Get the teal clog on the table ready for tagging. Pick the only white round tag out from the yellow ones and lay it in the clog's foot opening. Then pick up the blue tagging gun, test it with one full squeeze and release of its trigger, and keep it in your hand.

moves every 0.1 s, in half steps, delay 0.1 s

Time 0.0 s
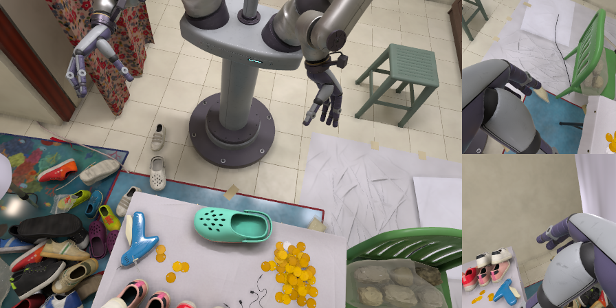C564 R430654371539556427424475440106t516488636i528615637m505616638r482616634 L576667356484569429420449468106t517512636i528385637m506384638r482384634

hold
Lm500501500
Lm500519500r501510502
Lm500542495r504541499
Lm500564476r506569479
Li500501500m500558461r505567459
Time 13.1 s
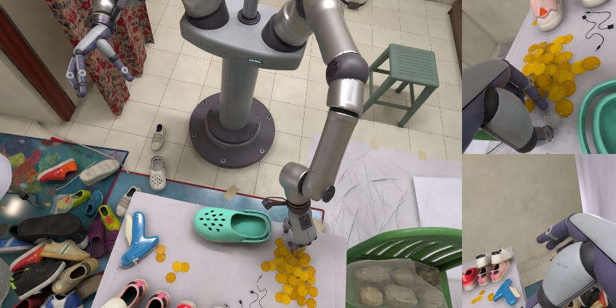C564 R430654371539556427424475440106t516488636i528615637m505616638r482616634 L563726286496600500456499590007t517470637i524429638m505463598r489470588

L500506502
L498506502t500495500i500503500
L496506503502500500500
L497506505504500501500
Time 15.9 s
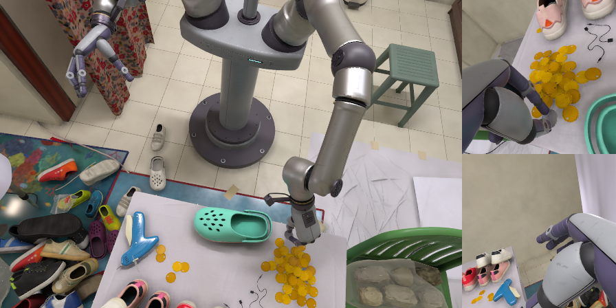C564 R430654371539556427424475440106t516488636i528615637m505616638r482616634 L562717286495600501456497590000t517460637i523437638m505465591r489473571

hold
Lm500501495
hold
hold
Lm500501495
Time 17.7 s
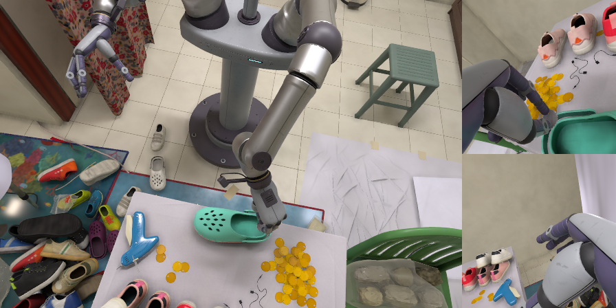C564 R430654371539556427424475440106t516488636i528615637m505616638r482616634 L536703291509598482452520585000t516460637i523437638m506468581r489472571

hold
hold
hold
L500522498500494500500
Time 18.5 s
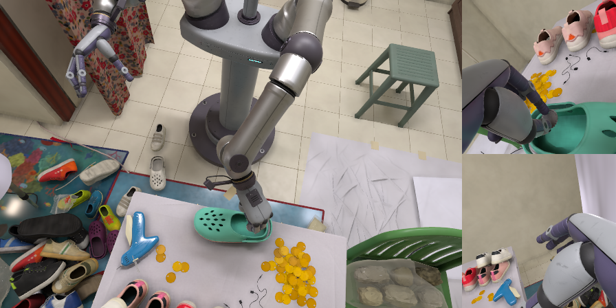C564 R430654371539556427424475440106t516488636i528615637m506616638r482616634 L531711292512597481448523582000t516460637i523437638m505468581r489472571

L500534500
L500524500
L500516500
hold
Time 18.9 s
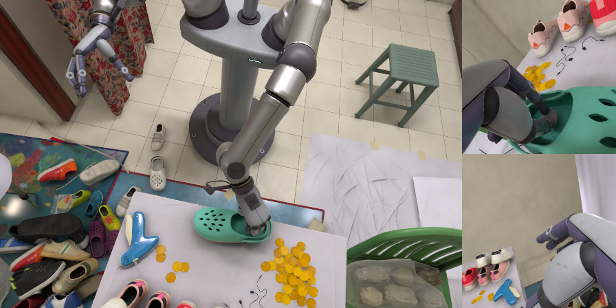C564 R430654371539556427424475440106t516488636i528615637m506616638r482616634 L531719292512597481447523582000t516460637i523437638m505468581r489472571

L500502500
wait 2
L500500498t501489496i499510496m500500499r500500501
L499500496t501497498i500503498m500499504r500500508
L499500496t500504499i500496499m500497512r500500513
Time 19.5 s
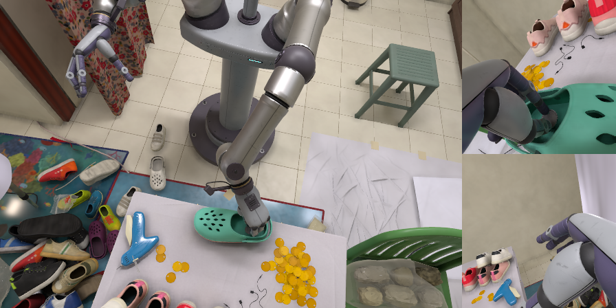C564 R430654371539556427424475440106t516488636i528615637m506616638r482616634 L531720292512597481447523582000t516460637i523437638m506468581r489472571

R503504493500500502500 L499498496t500507500i500494500m500497515r500499513
R514526467507500515500 L500488498t500508501i501493501r500497510
R527548436511502528500 L500474500t500504501i500496501m500499506
R534560420514502534500 L500450498m500499503
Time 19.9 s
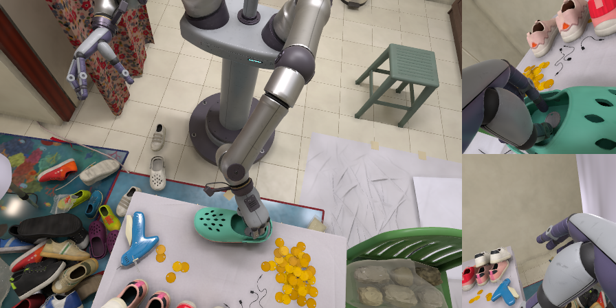C564 R431656368537559428425473439106t516488636i528615637m505616638r482616634 L531719291512597481447523582002t516466637i524432638m505465595r489471586

R534562419515502536500 L500428500
R534562419515502536500 L502418502
R534562420513504536500 L507420505i500501500
R534564420513504536500 L519426515492500503500
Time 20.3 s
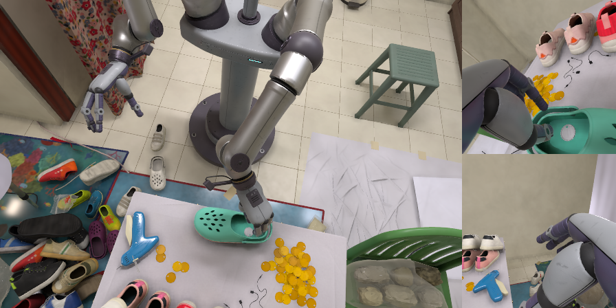C564 R438670351518574435433460437106t516488636i528615637m506616638r482616634 L531705291512597481447523582004t517467637i524430638m506464598r489469588

R534562420514502534500 L531436525485500507500
R532562419517498527500 L543448535478502512500
R531564417518496519500 L552458541472504515500
R530562419518494511500 L559464546472502515500
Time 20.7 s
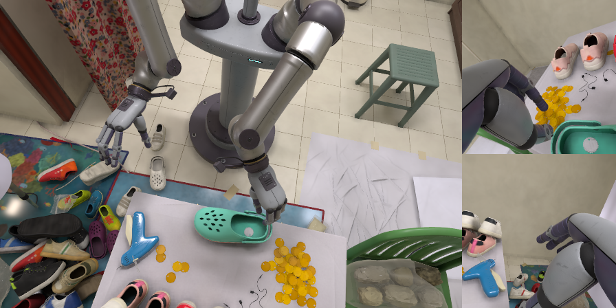C564 R444685333498582443443452433106t516488636i528615637m505616638r482616634 L538690296507595470447529579004t517467637i524431638m506464598r489469588

R528562418521490504500 L562468550472502515500
R527564416522488500500 L562468550470502516500
R526564418522490500500 L555472547472502515500
R523554427520492500500 L534484528483502509500
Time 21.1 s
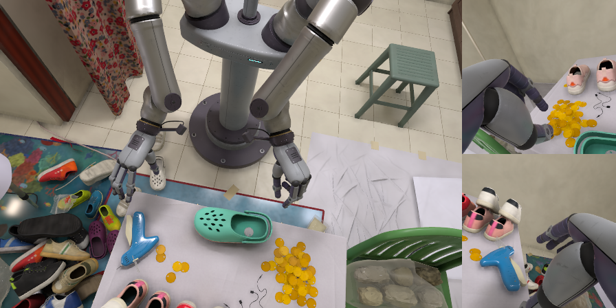C564 R451700316497590457450461422106t516488636i528615637m506616638r482616634 L550682306495586450445540573004t517467637i524431638m506464598r489469588

R521546435516492499500 L512496510
R517536446512492498500
R508520466506494499500
hold
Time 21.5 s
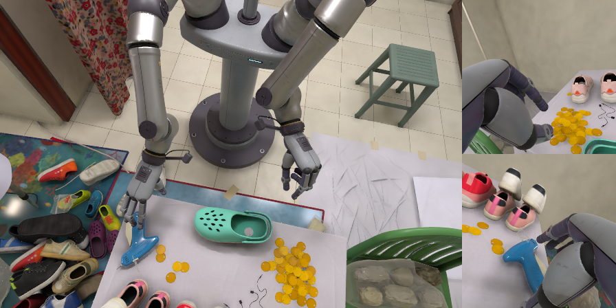C564 R456711302498595470455472415106t516488636i528615637m505616638r482616634 L554680309491582443444543571004t517467637i524431638m506464598r489469588

hold
R498500500
R500504498502500500500
R498520488510500498500
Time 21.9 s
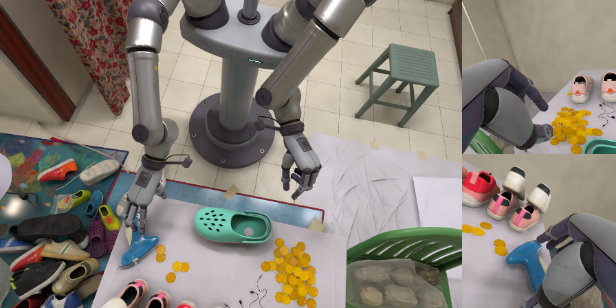C564 R456712301499595470456473415106t516488636i528615637m505616638r482616634 L554680309491582443444543571004t517467637i524431638m505464598r489469588

R494534479518500497500
R493538475520498496500
R498534476518498497500
R499520486510498498500
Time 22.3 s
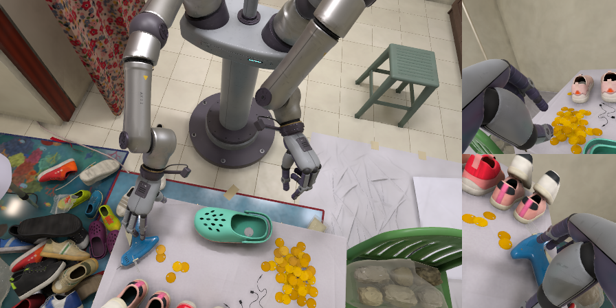C564 R456718297500598481456483412106t516488636i528615637m506616638r482616634 L554680309491582443444543571004t517467637i524431638m505464598r489469588

hold
hold
hold
R500502500
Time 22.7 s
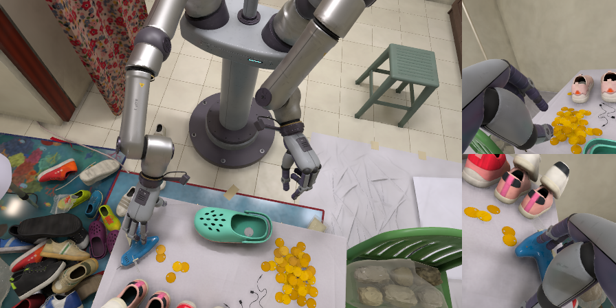C564 R456720296501599486456488411106t516488636i528615637m505616638r482616634 L554680309491582444444543571004t517467637i524431638m506464598r489469588

R500506500
R500510500
R498510500
R498508500
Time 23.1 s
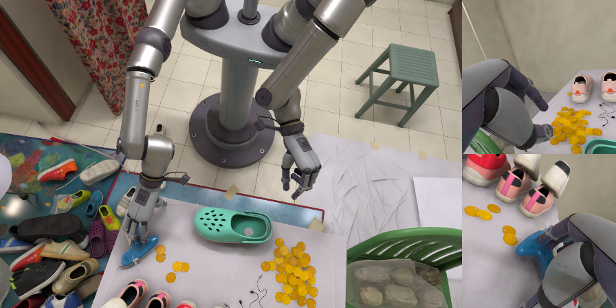C564 R456721296501599486456487411106t516488636i528615637m505616638r482616634 L554680309491582444444543571004t517467637i524431638m505464598r489469588

R500508500
R500510500
R500510500
R500500500
